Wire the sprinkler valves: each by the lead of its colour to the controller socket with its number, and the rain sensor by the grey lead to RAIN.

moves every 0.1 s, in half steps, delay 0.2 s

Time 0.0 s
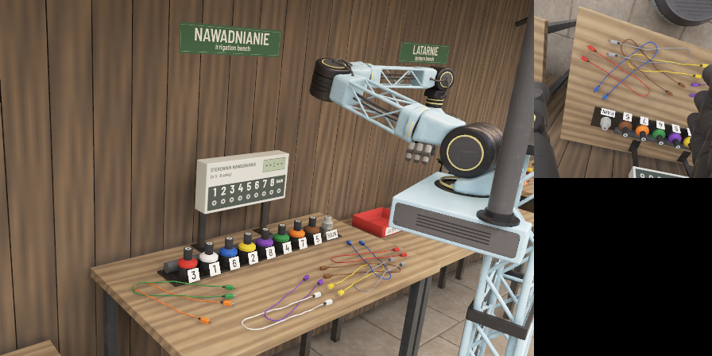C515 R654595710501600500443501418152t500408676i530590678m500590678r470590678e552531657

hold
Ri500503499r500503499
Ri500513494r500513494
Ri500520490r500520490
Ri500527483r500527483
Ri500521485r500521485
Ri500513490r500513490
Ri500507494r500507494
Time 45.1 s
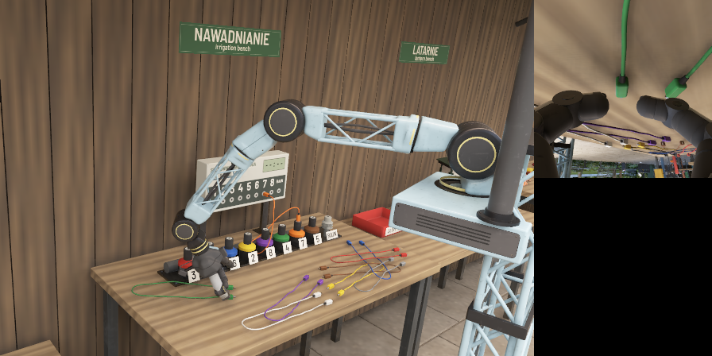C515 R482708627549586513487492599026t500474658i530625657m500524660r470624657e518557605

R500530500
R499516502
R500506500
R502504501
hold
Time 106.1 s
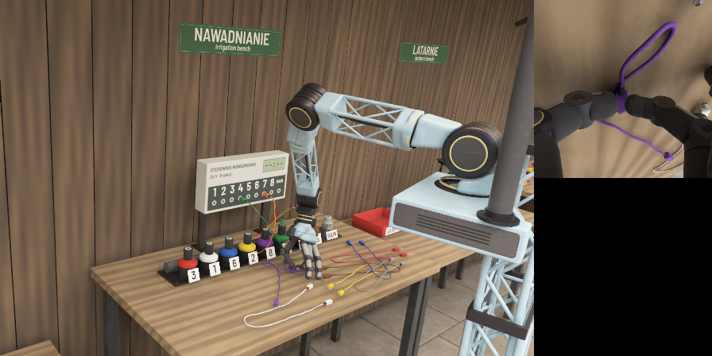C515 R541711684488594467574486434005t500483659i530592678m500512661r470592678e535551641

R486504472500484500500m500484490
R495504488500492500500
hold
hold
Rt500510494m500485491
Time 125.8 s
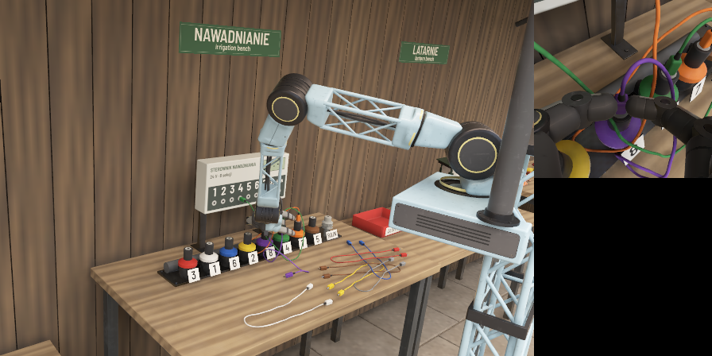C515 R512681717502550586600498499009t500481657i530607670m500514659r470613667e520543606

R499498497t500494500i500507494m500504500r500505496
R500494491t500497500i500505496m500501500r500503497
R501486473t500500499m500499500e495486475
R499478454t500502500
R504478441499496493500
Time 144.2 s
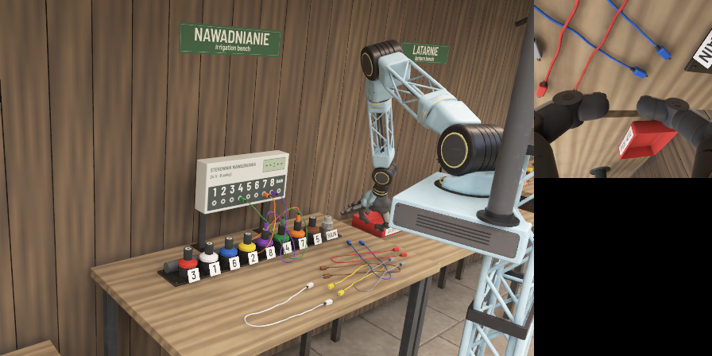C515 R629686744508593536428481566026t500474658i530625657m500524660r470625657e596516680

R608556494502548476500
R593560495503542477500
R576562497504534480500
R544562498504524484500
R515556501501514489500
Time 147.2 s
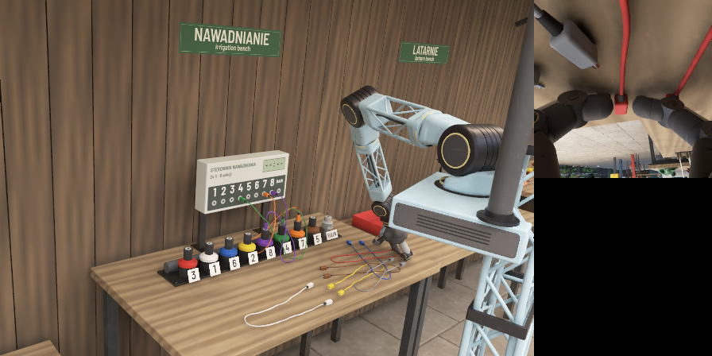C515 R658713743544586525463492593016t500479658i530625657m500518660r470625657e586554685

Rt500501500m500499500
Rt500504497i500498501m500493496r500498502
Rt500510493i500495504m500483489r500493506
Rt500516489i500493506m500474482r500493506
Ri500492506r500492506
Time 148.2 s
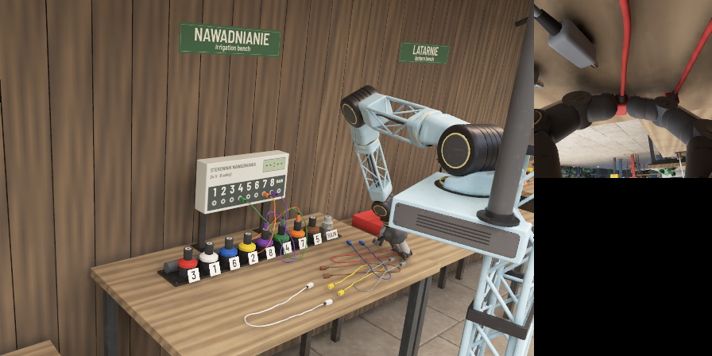C515 R657713743543587525463491593007t500482657i530619662m500513659r470611667e586553685

Rr500492505
Ri500492506r500492504
hold
R501502498497500496500r500496502
Rr500497501
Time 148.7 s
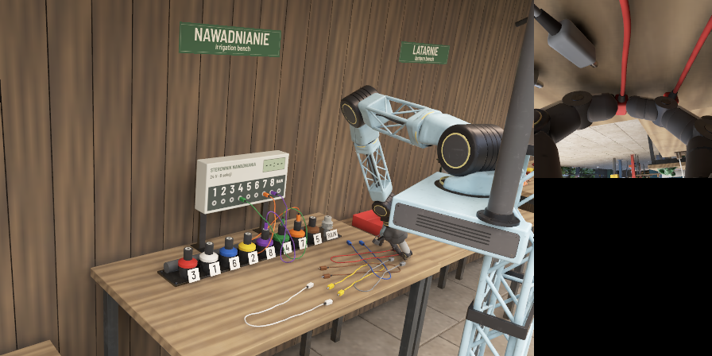C515 R657713743543587526463491592007t500483657i530617663m500513659r470599675e586553685

R501500498
R501492498
R501482498
R501466498i500492505
R501460498i500492505
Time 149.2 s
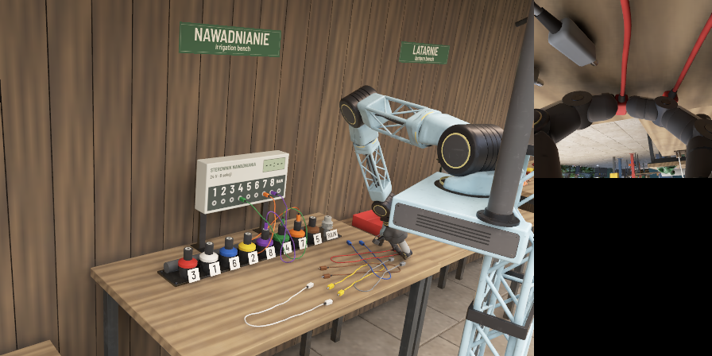C515 R658712743544586526463491592007t500483657i530615665m500513659r470595676e585553684

R500470500i500492505
Ri500492505
hold
hold
R500470500501496498500
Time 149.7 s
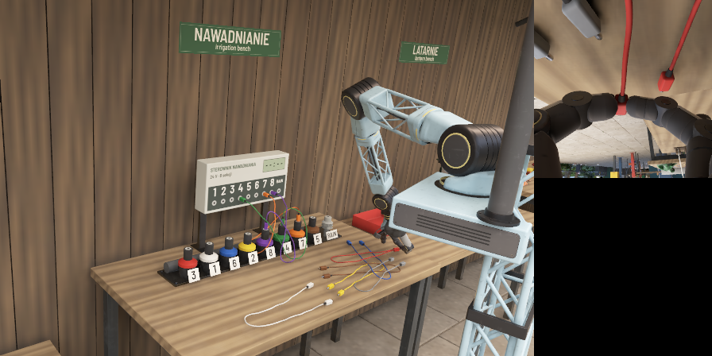C515 R658706743544586525463492593007t500483657i530602673m500513659r470595676e585547684

R500440500500492496500
R496406503500486491500
R497388505500480487500
R494372511500474482500
R496364512500472479500
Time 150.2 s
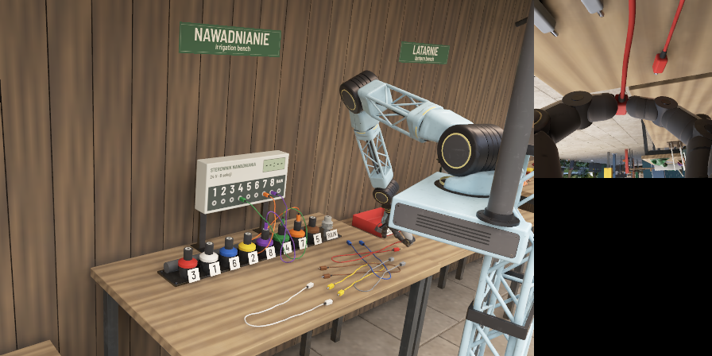C515 R657692743546584529456493590007t500483657i530599675m500513659r470595676e579535678

R495360513498472478500
R494360515499472477500
R495360518497472476500
R493360517498472474500
R493360517496472473500
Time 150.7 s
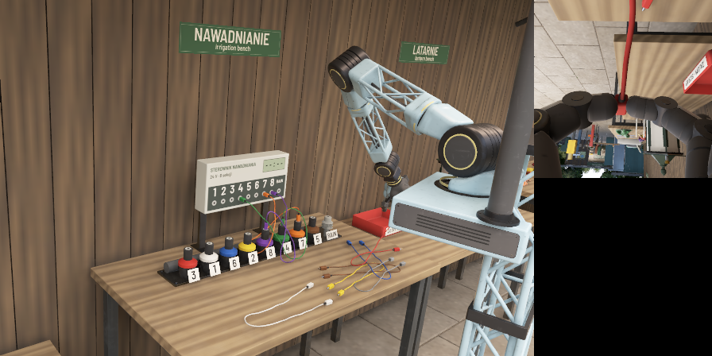C515 R656658747551576540435503576007t500483657i530599675m500513659r470595676e565517663

R493362512496472473500
R493360512494472472500
R494360511495472470500
R494358511494474469500
R494360508494474469500
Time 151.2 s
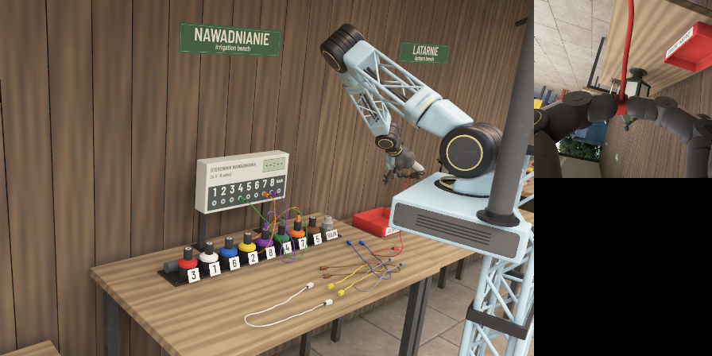C515 R654622750555566551421522557007t500483657i530599675m500513659r470595676e558502646

R494360506492474468500
R495362504492474468500
R493364505491474470500e514432435
R494372503491476470500e524428438
R496386503492480473500e530432444
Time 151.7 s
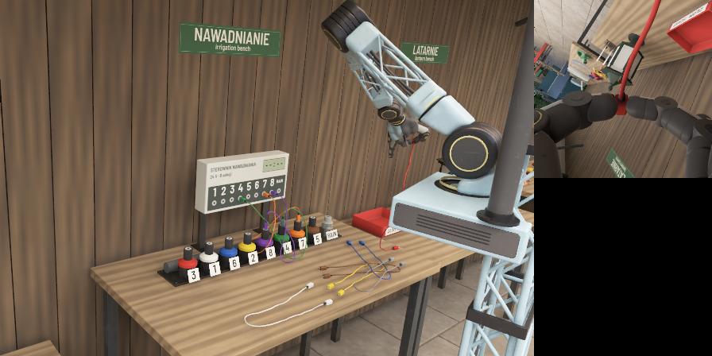C515 R653586752557555561419546535007t500483657i530599675m500513659r470595676e558485629

R495400502493482476500e531442451
R492414502493484478500e533448454
R493420501494486481500e536450458
R496424500493488483500e539452462
R493426501493488483500e543452462
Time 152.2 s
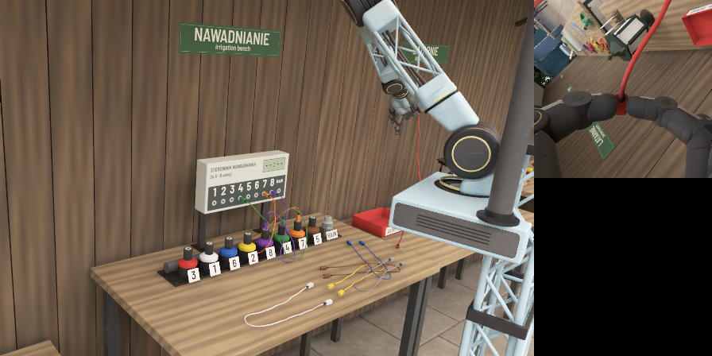C515 R651560752557548567426565517007t500483657i530599675m500513659r470595676e569468616

R488430498493488483500e547454459
R483432493493488483500e546456456
R473440483493488483500e535462451
R459454476493488483500e525470445
R445468466493488483500e514478444
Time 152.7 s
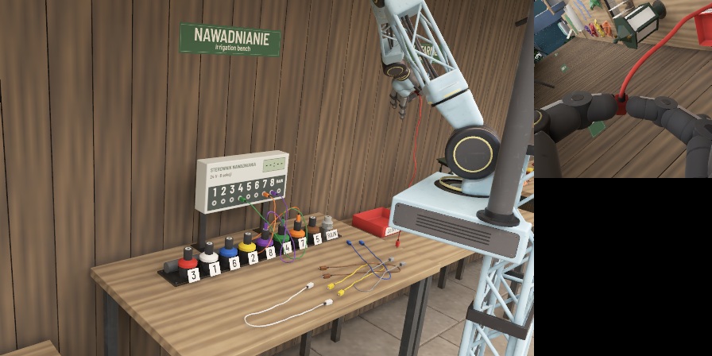C515 R649543752557544570434575506007t500483657i530599675m500513659r470595676e579457608

R441476462493490483500e509482446
R441484462493490483500e507484449
R442492460492490482500e506488451
R439496461492488482500e507490454
R438498458492488482500e506490455
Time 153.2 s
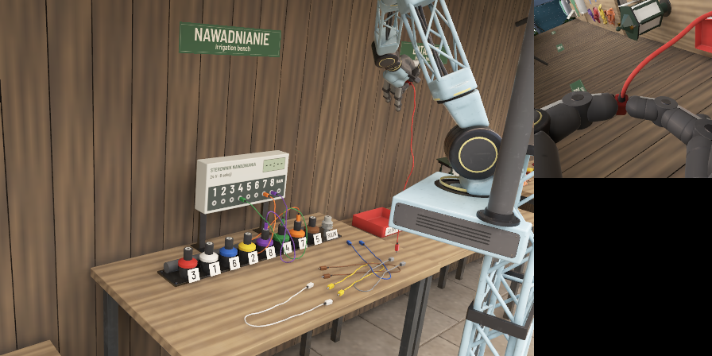C515 R635535743555540573447585494007t500483657i530599675m500513659r470595676e584450591

R433500455492488482500e507490454
R427502450491488479500e509492453
R422504447489486478500e509492453
R419504443488486476500e510492456
R417506442488484476500e511492458
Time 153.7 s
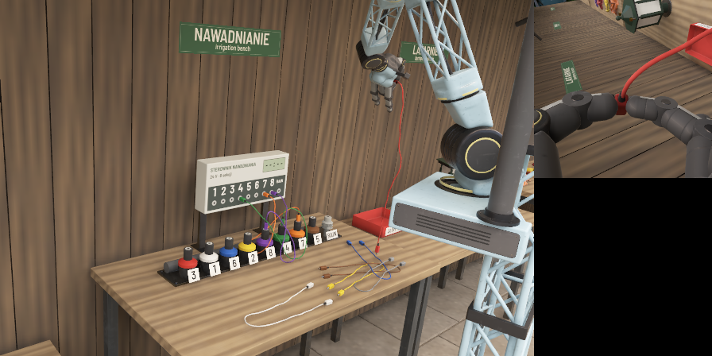C515 R618535731553536576464591482007t500483657i530599675m500513659r470595676e586448579

R416506441487484477500e510496460
R415506443487486477500e508496464
R416506441487486477500
R415506443487486477500
R416506444487484477500
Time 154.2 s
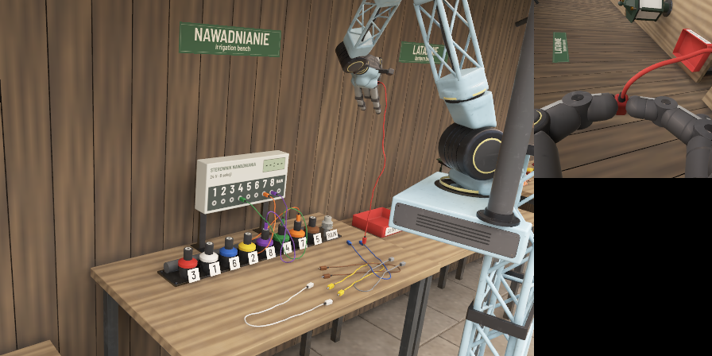C515 R597536716550534580487594468007t500483657i530599675m500513659r470595676e589446569

R415506443487484477500
R416506441487486477500
R415504443487486477500t500517490i500499500m500472482
R416506444487484477500
R417506442486484479500
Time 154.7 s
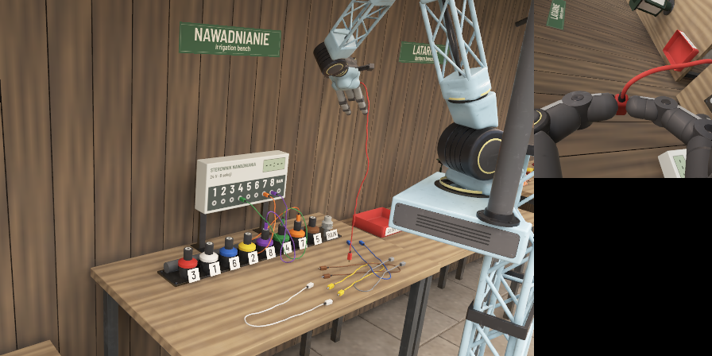C515 R575537701546533583510590458007t500483657i530599675m500513659r470595676e591446563

R417506442488484480500t500518489i500497501
R416506441488484480500
R416510444489484478500e482512474
R417512442486484479500e479512475
R417516442488484480500
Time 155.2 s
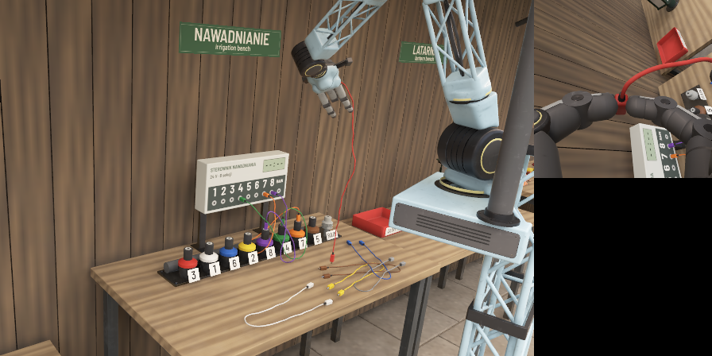C515 R554539686540534585533581452007t500483657i530596676m500513659r470595676e589447557

R419518443488484480500
R419524443488482480500
R422528443488482480500
R425532442490482481500
R428538444489482483500
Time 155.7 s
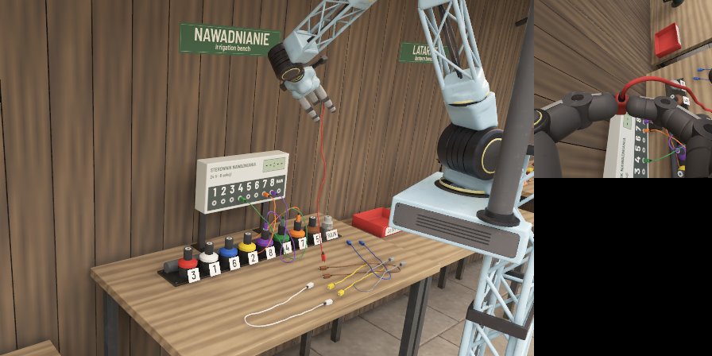C515 R533544671534536587555568451007t500483657i530596676m500513659r470595676e582451552

R427546445489482483500
R432552448489480483500
R434558449489480483500e463530476
R439562454489480483500
R439566456491480484500
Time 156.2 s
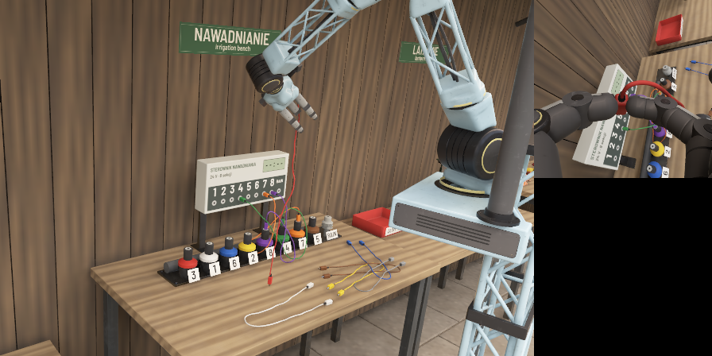C515 R515555657526539589572553456007t500483657i530596676m500513659r470595676e573457547

R440570464491480484500
R442576469491480484500
R439586474491478484500
R436598480491476484500
R436610493489474483500e434562492
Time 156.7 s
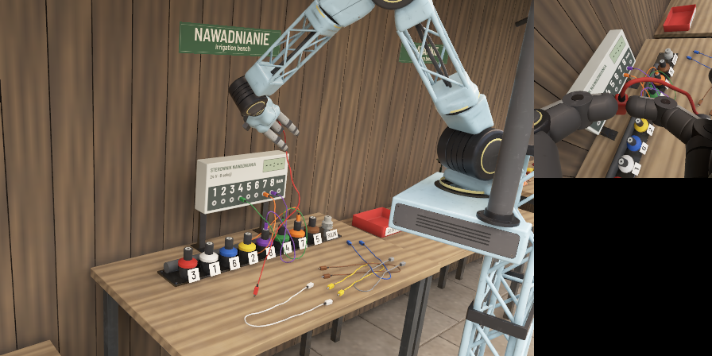C515 R499573647517542589586538466007t500483657i530596676m500513659r470595676e561468543

R436618502490472481500e430570495
R436622509492470482500
R433622514492470485500
R434622517492470485500
R433622519494470486500
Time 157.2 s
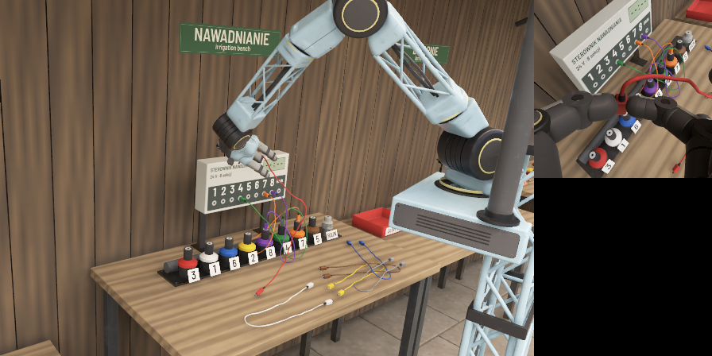C515 R483602645504547588596521484007t500483657i530596676m500513659r470595676e543486542

R432622521496468486500
R431620522496468486500
R431618522497470489500e446606503
R436612522498472490500e454606501
R458574514498480495500e471572498
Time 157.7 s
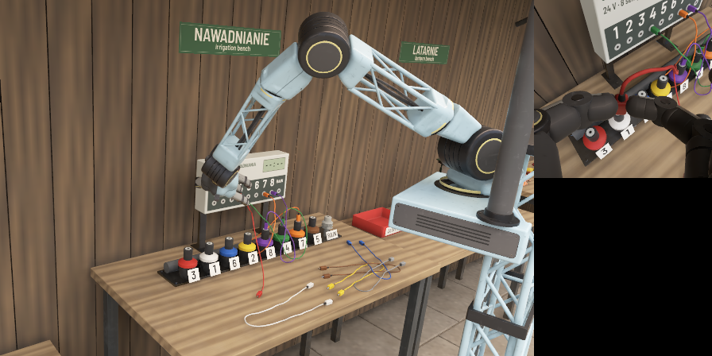C515 R465633650489550586599507508007t500483657i530596676m500513659r470595676e527511545

R483528507e490528497
hold
hold
R500498500500500500500
hold
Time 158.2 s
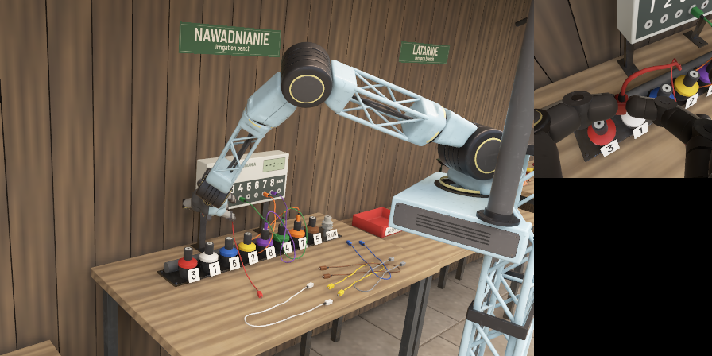C515 R458646652482551584598504519007t500483657i530596676m500513659r470595676e524520545

hold
hold
hold
hold
R473546513500490496500
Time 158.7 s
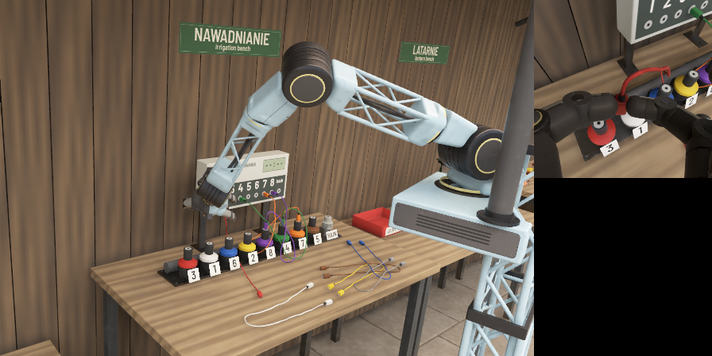C515 R458646652482551584598504519007t500483657i530596676m500513659r470595676e524520545

R449594523502480492500
R442618528502476492500
R447600524501478494500
R464576521502484496500
R474560523501488498500
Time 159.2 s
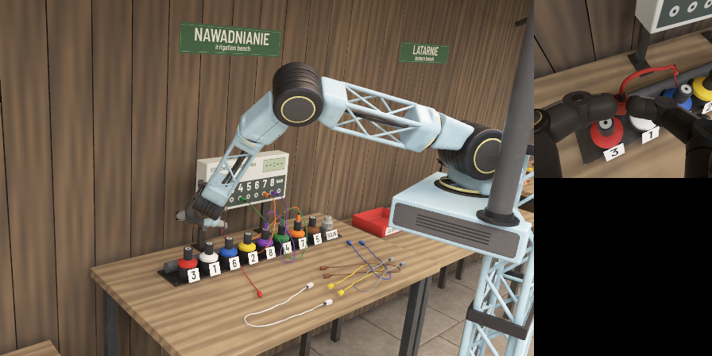C515 R449663656475552582595499530007t500483657i530596676m500513659r470595676e518540548

R484538514
hold
R501500498
hold
hold
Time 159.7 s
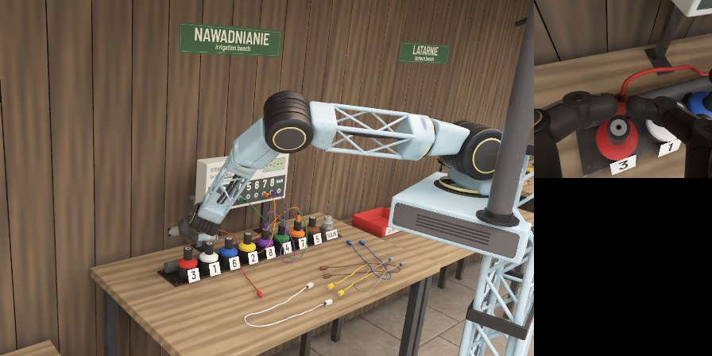C515 R444673659470551580593498536007t500483657i530596676m500513659r470595676e516549550

hold
hold
hold
hold
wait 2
R502506496
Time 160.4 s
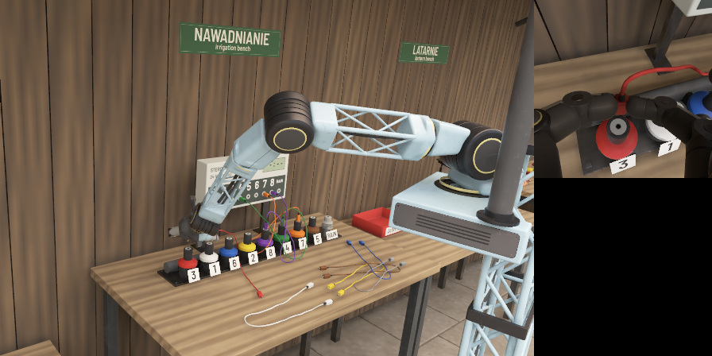C515 R444673659470552580593498536007t500483657i530596676m500513659r470595676e516549550

R503514490503500499500
R505518487
R502516488
R501512494
R501510498
R502506501
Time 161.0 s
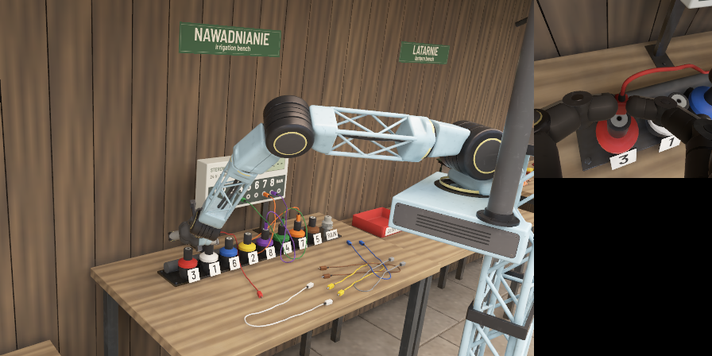C515 R445676657470551581593497536007t500483657i530596676m500513659r470595676e516552548

hold
hold
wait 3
R502498501
hold
hold
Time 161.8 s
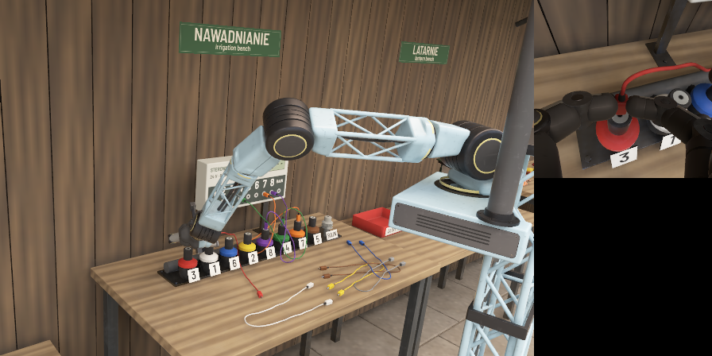C515 R445677657470551581593497536007t500483657i530596676m500513659r470595676e516553548

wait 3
R500502500
R500506500502500501500
R500510500
R500510500
R500510500
R502510501
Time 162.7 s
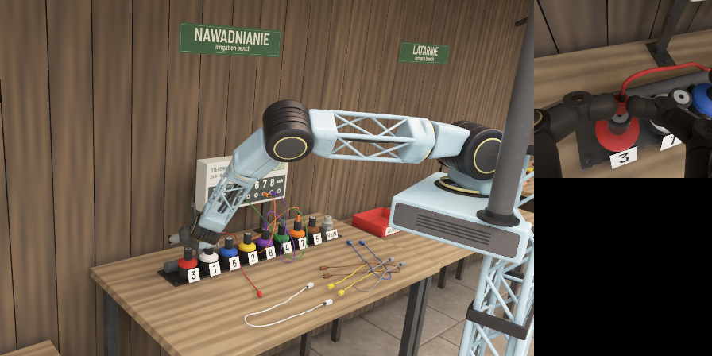C515 R445678657470550581593497536007t500483657i530596676m500513659r470595676e516555548

R500512500
R500516500
R500518500
R500520500
R500520500
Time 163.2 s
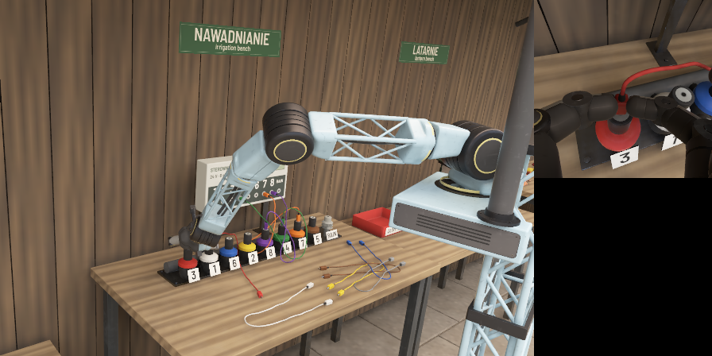C515 R445680657470550581593497536007t500483657i530596676m500513659r470595676e516557548

hold
hold
hold
hold
R499506502t500514493i500499500m500478487
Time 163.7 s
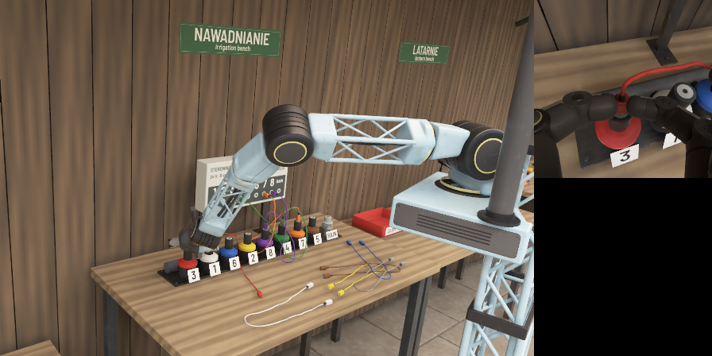C515 R445681657470550581593497536007t500483657i530596676m500513659r470595676e516557548

R500504500t500505498m500491497
R500502500t500499500i500501500m500499500
Ri500501500m500501500
R499504502502500501500t500499499
hold
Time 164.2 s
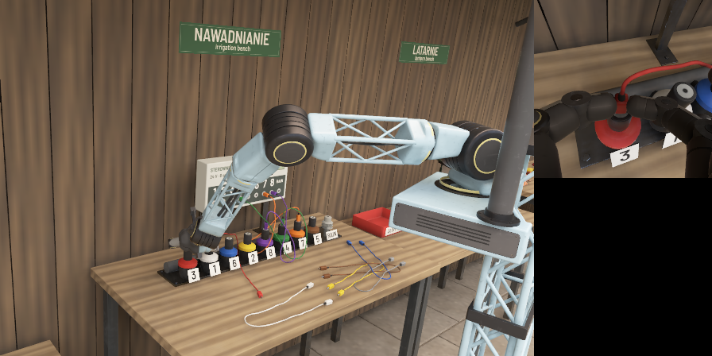C515 R445681657470550581593497536010t500481658i530596676m500514660r470595676e516557548

R501500498t500497500m500502500
R502494492t500493501i500509495m500508500r500510495
R509486475t500491501i500517490m500510500r500517491
R517478459t500495500i500517490m500507500r500517490
R528478452495504504500t500499500i500516490m500502500r500516489
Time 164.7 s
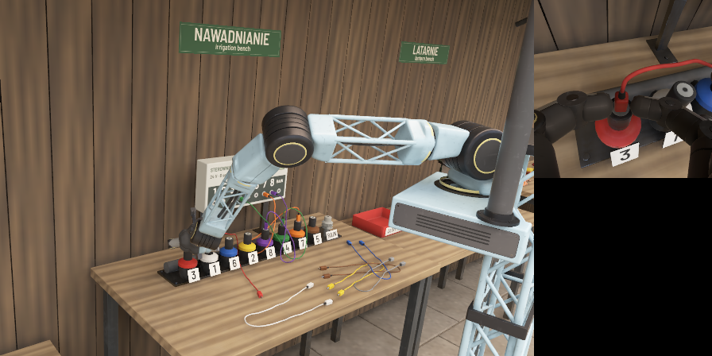C515 R446680655470549582593497536022t500475658i530604672m500521660r470604672e517557546

R533484454492508511500i500512491r500513490
R529490470485516519500i500509493r500510492
R526496482481522526500i500505496r500506495
R521498491476526532500
R525500491473530538500
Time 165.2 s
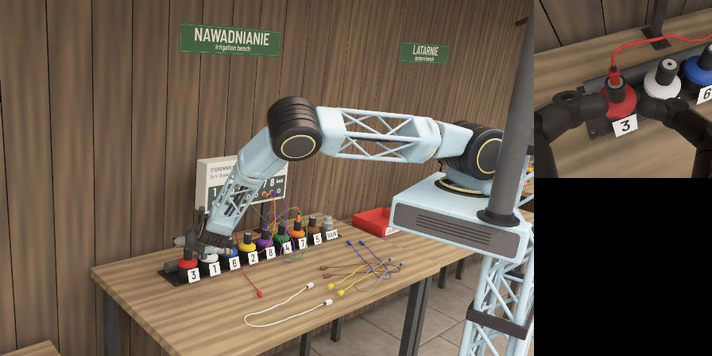C515 R452677646471552580595509529026t500474657i530620661m500524660r470622659e519551537

R527498492469536540500e507478488
R529500493466540543500e507480488
R531502494464546546500e505476496
R532504495463550548500e503472504
R531504496463554548500
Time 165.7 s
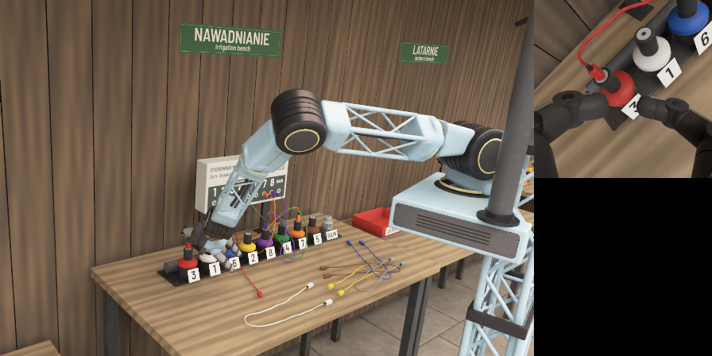C515 R459677643474564572587549488026t500474657i530624657m500523660r470624657e521545533

R532506499464554546500
R532504499463556544500
R530506498464558542500
R528504499465562540500
R530508500467562537500
